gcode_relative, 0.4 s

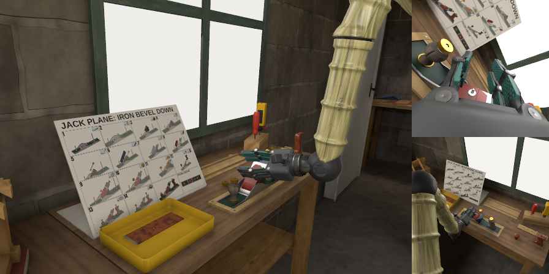R 795 -239 108, 90 -39 -20, -16 -72 68, 44. Base. Camera 773 658 426, 17 -95 -26, -98 -18 3

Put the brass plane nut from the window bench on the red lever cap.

G91 G1 X24.9 Y-13.2 Z-0.9 A21.1 B7.7 C-5.1 S44.3
